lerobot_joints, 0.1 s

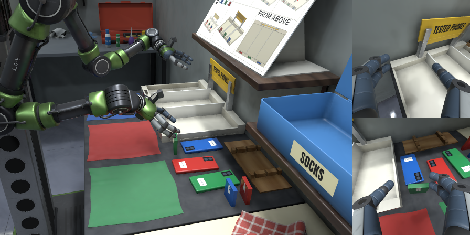R joints 10 -35 138 46 -58 64, 424 -217 94, 78 -18 -60, -22 -98 0, 73, tips 0 -46 145, 12 44 146, -12 45 146. L joints 27 16 92 74 -105 32, 644 275 144, 78 -45 -44, -50 -86 0, 89, tips 0 54 146, 12 -52 147, -12 -52 147. Torso joints 536. Base. Camera 137 -1103 625, 28 84 -47, 95 -30 3
{"right_j1.pos": 9.6, "right_j2.pos": -35.4, "right_j3.pos": 138.0, "right_j4.pos": 45.9, "right_j5.pos": -58.0, "right_j6.pos": 63.7, "right_grip.pos": 58, "right_thumb_x.pos": 0.0, "right_thumb_y.pos": -45.6, "right_thumb_z.pos": 145.2, "right_index_x.pos": 11.5, "right_index_y.pos": 44.3, "right_index_z.pos": 146.2, "right_middle_x.pos": -11.5, "right_middle_y.pos": 44.6, "right_middle_z.pos": 146.3, "left_j1.pos": 27.0, "left_j2.pos": 16.2, "left_j3.pos": 92.5, "left_j4.pos": 74.2, "left_j5.pos": -105.3, "left_j6.pos": 32.2, "left_grip.pos": 71, "left_thumb_x.pos": 0.0, "left_thumb_y.pos": 53.8, "left_thumb_z.pos": 145.8, "left_index_x.pos": 11.5, "left_index_y.pos": -52.5, "left_index_z.pos": 146.8, "left_middle_x.pos": -11.5, "left_middle_y.pos": -52.5, "left_middle_z.pos": 146.8, "t1.pos": 536.3, "forward.pos": 0.0, "left.pos": 0.0, "turn_left.pos": 0.0}

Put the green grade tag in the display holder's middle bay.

{"right_j1.pos": 11.3, "right_j2.pos": -36.2, "right_j3.pos": 137.2, "right_j4.pos": 47.7, "right_j5.pos": -57.2, "right_j6.pos": 60.6, "right_grip.pos": 58, "right_thumb_x.pos": 0.0, "right_thumb_y.pos": -45.9, "right_thumb_z.pos": 145.2, "right_index_x.pos": 11.5, "right_index_y.pos": 44.6, "right_index_z.pos": 146.2, "right_middle_x.pos": -11.5, "right_middle_y.pos": 44.6, "right_middle_z.pos": 146.3, "left_j1.pos": 26.9, "left_j2.pos": 16.2, "left_j3.pos": 92.4, "left_j4.pos": 74.2, "left_j5.pos": -105.3, "left_j6.pos": 32.2, "left_grip.pos": 71, "left_thumb_x.pos": 0.0, "left_thumb_y.pos": 53.5, "left_thumb_z.pos": 145.7, "left_index_x.pos": 11.5, "left_index_y.pos": -52.5, "left_index_z.pos": 146.7, "left_middle_x.pos": -11.5, "left_middle_y.pos": -52.2, "left_middle_z.pos": 146.8, "t1.pos": 536.3, "forward.pos": 0.0, "left.pos": 0.1, "turn_left.pos": 0.0}
